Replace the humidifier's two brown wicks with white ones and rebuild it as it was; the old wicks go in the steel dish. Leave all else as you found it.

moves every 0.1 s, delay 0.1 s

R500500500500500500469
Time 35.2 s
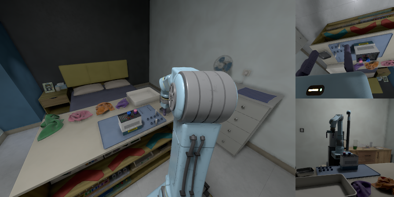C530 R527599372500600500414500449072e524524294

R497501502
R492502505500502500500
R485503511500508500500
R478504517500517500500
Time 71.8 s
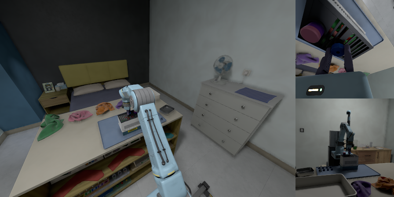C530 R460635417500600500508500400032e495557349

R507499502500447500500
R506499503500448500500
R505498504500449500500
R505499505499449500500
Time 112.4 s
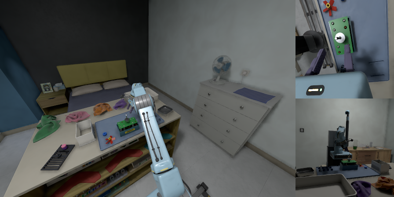C530 R457628426456586476451500587051e494572360

R501510501
R501518501
R499525501
R495529498
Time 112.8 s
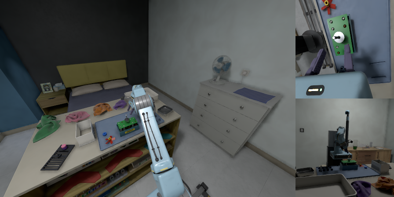C530 R457635427456586476451500587051e494574361

R491529495
R490526494
R490522494
R491518495
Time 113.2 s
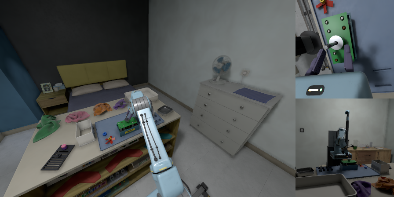C530 R453647424456586476451500587051e491577361

R493514495
R497509495
R499506494
hold
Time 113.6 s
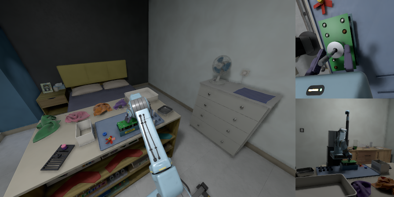C530 R451651422456586476451500587051e489577361

R500501499
hold
R501500500500500499482
hold
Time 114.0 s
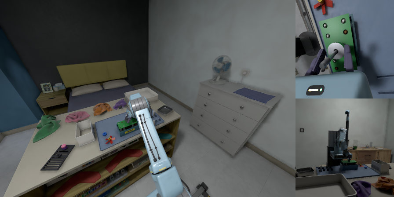C530 R451651422456587476451500587050e489577360

hold
hold
hold
hold
R500500500500500500490
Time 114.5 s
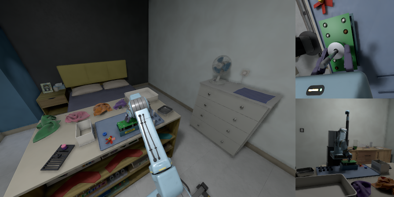C530 R451651422457587476451500587040e489577360

hold
hold
hold
hold
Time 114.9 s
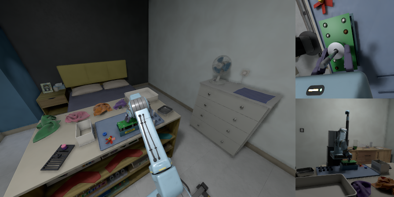C530 R451651422457587476451500587039e489577360

hold
hold
R499500499
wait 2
R499497499
R499492499
R500484499
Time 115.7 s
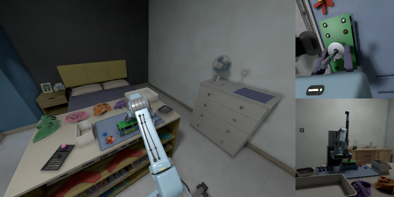C530 R451651422457587476451500587039e489576360

R500477499
R499471499
R499466499
R499464499
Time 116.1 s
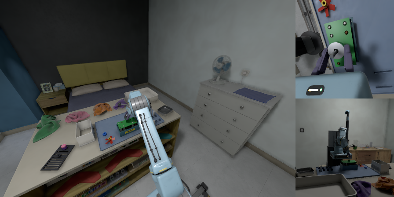C530 R451641422457587476451500587039e490571357

R500466500
R504472505
R510480511500502501500
R518494519500506501500
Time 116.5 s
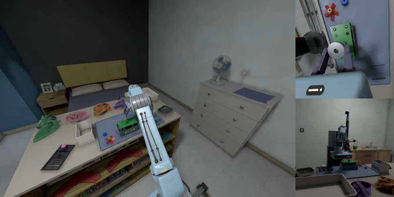C530 R452627423457587476452500587039e493570357

R524506525500510500500
R526515528500514500500
R526519528500516500500
R526522527500517500500
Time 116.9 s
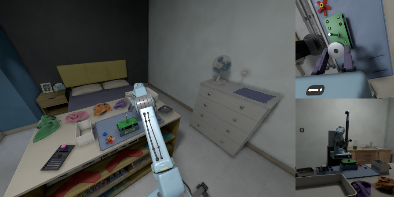C530 R462631434453587483467500594039e498575363

R525524527500517500500
R524526525501516500500
R523528524501517500500
R520531522500517500500
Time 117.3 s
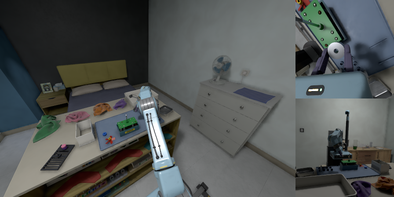C530 R473641445450587496491500600039e502582368

R519534521500517499500
R516536518500516499500
R513537514501515500500
R510538510500513500500
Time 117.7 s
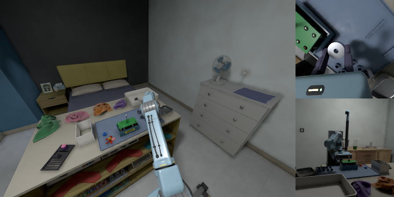C530 R481657453451587508516500599039e504591371

R506535506500509500500
R503527503
R501516500500501500500
R500507500
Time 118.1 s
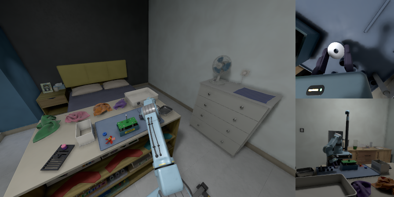C530 R483670456452587513527500596039e504596373

hold
hold
hold
R500503500
R500506500
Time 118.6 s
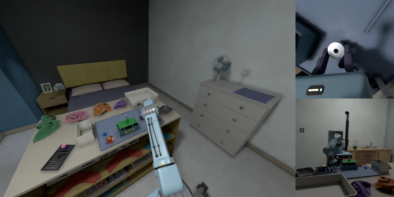C530 R483671456452587513527500596039e504597374

R500510500
R500512500
R500512500
R501509500
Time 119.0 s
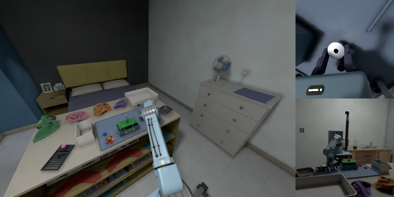C530 R483676456452587513527500596039e504600374

R501505500
hold
R500502500
hold
R500502500500500500512
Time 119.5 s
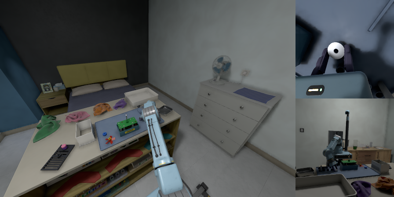C530 R483677456452587513527500596039e504601375

hold
hold
hold
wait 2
R502497502
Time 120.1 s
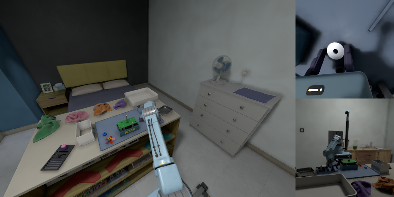C530 R483678456452587513527500596051e505601375

R505493503
R510484501
R513475497500500500482
R509469491500497500500
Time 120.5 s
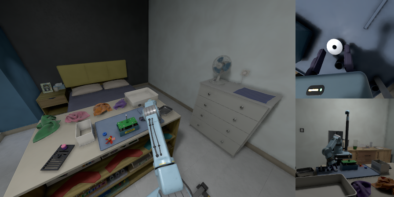C530 R487671456452587513527500596051e507597374

R501468486500494500500
R490469481500487500500
R481469477500481500500
R476471475500479500500
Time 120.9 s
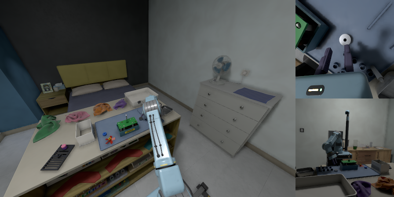C530 R484657448450587505509500600033e506585370

R474473473500478500500
R474475473499478500500
R473476474499477500500
R471479474500477500500
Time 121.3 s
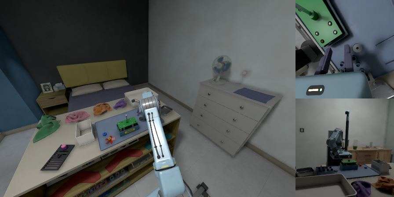C530 R472646437452587488476500597033e502578365

R471483474500479500500
R472490475500483500500
R476497479500489500500
R482503485499494500500
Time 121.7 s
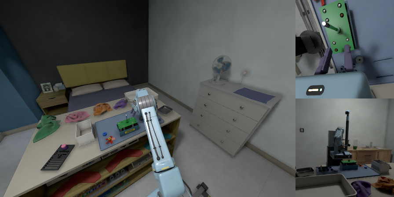C530 R461641426456587477453499588033e496573361

R490506492
R496505498
R499502500
hold
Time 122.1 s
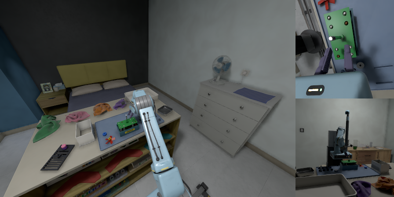C530 R458643424457587476451500587033e495574361

hold
R499504499
R496509498
R491517496500499500500
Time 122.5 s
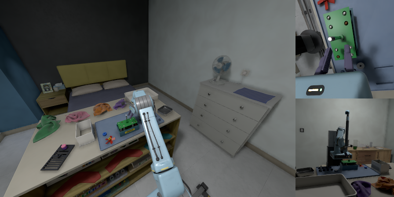C530 R457645424456587476451500587033e494574361

R489522494e489507500
R489522494
R490519494
R495514494
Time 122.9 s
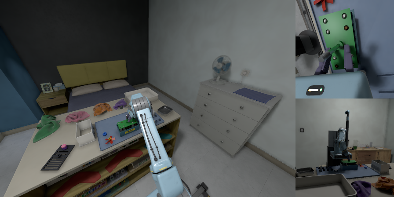C530 R453654422457587475451500587033e490577361

R498507494
R500502496
hold
hold
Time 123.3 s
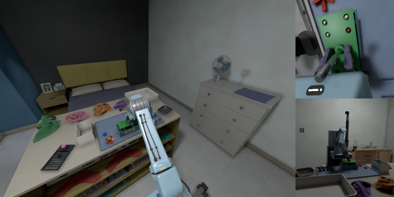C530 R452656420457587475451500587033e490577361

R500500500500500500482
hold
hold
hold
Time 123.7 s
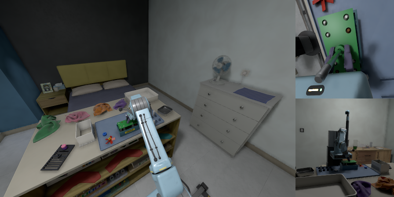C530 R452656420457587475451500587022e490577361

hold
hold
R500500500500500500490
hold
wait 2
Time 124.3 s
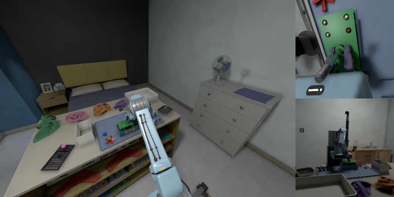C530 R452656420457587475451500587021e490577361

hold
R500495500
R500489500
R500478500
R500469500
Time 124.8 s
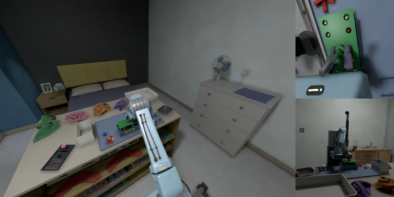C530 R452653420457587475451500587021e490575360

R500461500
R500460500
R500459500
R499460499
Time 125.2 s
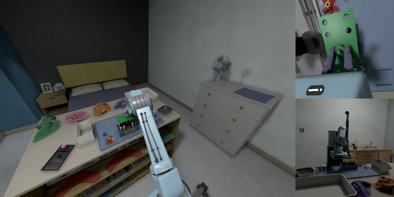C530 R452637420457587475451500587021e492568356

R495464495
R488472490
R477483481
R468495474
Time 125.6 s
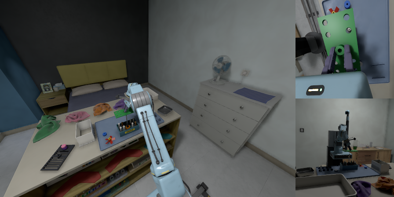C530 R449622417457587476451500587021e490562351

R461506469
R460514467
R462518468500499500500
R462519469
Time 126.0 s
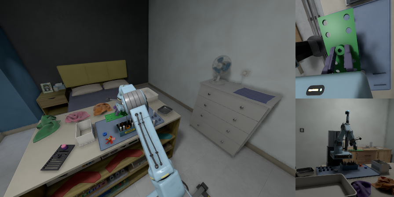C530 R432626403457587475450500587021e482558342

R462522468
R463524468
R463524469
R463524470
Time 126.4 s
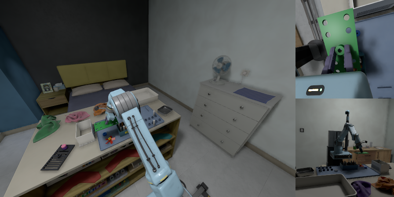C530 R416636390457587475450500586021e472559336

R463526470
R465528470500499500500
R466529472
R467529473
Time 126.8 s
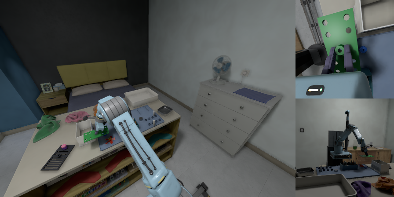C530 R400647377457587475449500586021e463564332

R468533474
R470536475
R477535481
R485531487
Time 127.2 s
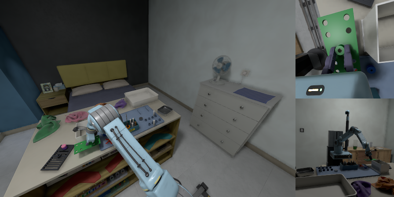C530 R386662366457587474449500586021e453573330

R492523493
R497515497
R500507500
hold
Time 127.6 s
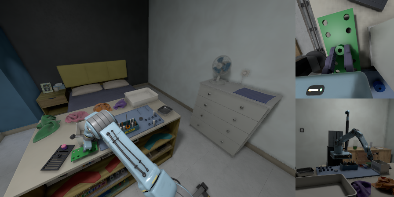C530 R383671363457587475449500586021e450578330

hold
hold
R500503500
R500507500
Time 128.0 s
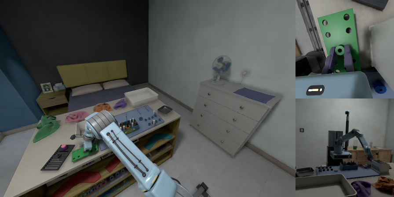C530 R383672363457587475449500586021e450578330

R500510500
R500512500
R500512500
R500510500
